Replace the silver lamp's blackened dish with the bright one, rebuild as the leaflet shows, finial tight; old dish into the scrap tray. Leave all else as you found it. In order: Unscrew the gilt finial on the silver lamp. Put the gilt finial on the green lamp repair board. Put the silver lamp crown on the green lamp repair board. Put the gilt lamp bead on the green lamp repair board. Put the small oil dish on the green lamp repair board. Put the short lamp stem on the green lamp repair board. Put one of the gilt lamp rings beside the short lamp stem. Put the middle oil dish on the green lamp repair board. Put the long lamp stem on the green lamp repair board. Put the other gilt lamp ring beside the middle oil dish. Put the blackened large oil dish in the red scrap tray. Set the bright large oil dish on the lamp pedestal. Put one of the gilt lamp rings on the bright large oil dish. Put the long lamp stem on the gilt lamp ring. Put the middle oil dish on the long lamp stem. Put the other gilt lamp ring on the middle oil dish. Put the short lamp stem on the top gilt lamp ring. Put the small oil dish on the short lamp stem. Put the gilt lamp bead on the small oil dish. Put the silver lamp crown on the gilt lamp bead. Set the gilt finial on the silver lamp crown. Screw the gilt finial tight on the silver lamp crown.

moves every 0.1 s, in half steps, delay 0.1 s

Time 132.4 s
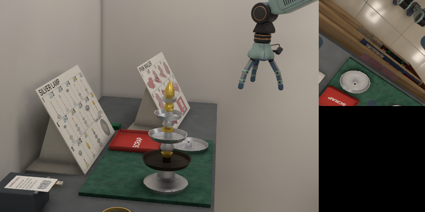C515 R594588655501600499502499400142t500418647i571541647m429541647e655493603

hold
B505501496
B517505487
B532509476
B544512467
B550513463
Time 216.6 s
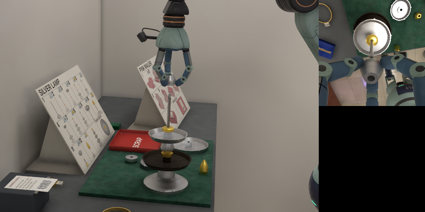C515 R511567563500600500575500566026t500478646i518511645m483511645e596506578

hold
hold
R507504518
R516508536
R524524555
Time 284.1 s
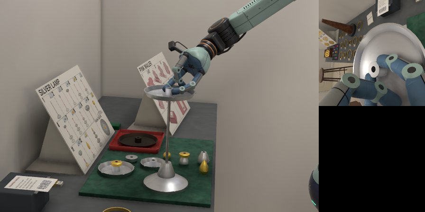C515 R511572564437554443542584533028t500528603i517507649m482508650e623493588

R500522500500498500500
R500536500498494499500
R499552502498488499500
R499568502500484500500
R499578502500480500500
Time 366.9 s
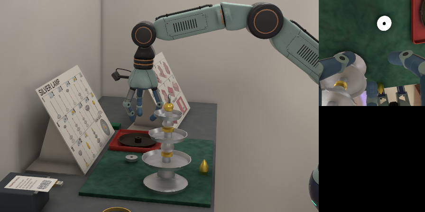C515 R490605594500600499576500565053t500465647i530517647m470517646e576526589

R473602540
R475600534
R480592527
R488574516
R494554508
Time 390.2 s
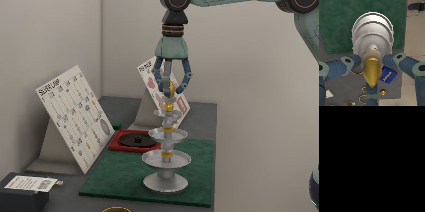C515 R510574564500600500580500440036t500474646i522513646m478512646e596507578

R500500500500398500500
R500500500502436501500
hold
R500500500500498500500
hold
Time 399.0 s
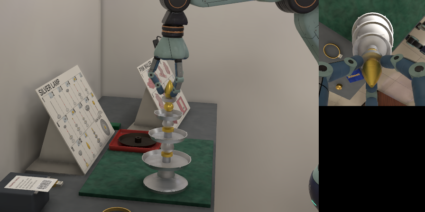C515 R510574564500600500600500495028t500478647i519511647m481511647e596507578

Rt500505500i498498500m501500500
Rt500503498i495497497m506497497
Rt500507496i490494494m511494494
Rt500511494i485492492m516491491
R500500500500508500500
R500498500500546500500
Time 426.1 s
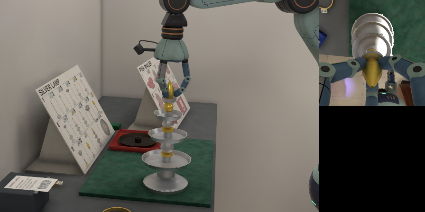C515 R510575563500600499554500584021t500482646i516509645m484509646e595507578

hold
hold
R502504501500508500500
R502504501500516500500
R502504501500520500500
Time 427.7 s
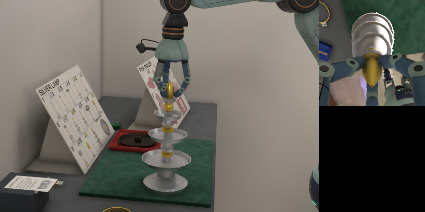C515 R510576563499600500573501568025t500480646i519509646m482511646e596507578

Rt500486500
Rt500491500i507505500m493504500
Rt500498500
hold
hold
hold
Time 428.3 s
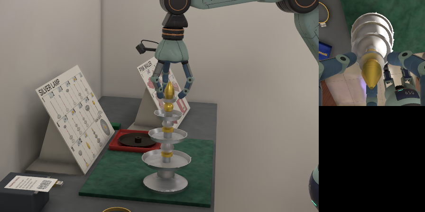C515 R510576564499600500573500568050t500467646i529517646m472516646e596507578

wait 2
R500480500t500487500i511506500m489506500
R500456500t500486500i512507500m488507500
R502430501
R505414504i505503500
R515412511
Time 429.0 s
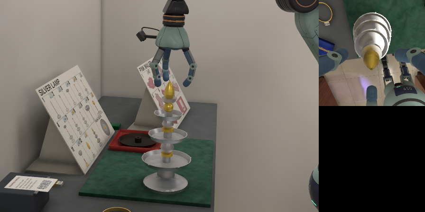C515 R510565564499600500573501568075t500454646i539523646m461522647e596506578

R529426521
R552452538
R571476555
R583494563
R586506565
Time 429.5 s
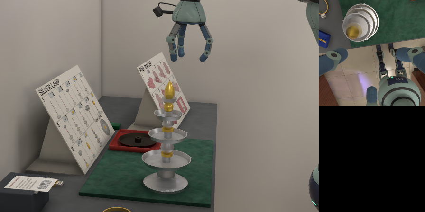C515 R523551574499600500573501568077t500453646i540523646m460523646e607499582

R582512560
R576512555
R558508542
R538506530
R517502515
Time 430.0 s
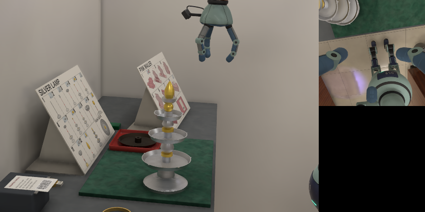C515 R543553588499600499573501568077t500453646i540523646m460523646e629491586

hold
R500500500
hold
hold
hold
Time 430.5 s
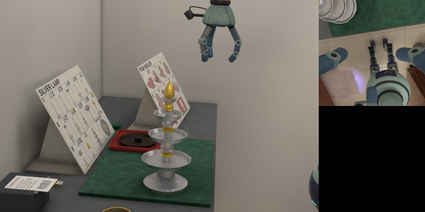C515 R544554589499600500573501568077t500453646i540523646m460523646e631491586

hold
hold
hold
hold
hold
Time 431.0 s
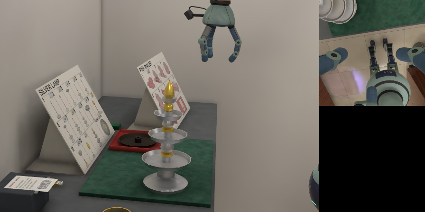C515 R544554589500600500573501568077t500453646i540523646m460523646e631491586

done
